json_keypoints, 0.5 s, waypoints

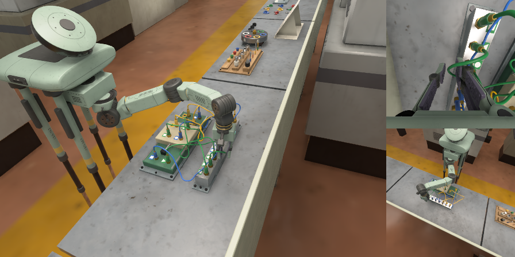R 844 -17 105, 0 0 -100, -99 -17 0, 23. Base. Camera 1129 -755 893, -39 67 -63, 90 43 -9
{"arm": {"points": [844.7, -17.8, 225.1, 865.4, -13.7, 105.0, 823.0, -21.0, 105.1]}, "base": [0.0, 0.0, 0.000]}

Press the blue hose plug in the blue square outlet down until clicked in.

{"arm": {"points": [849.2, -12.7, 216.3, 870.1, -8.9, 96.2, 827.7, -16.1, 96.3]}, "base": [0.1, 0.0, 0.000]}
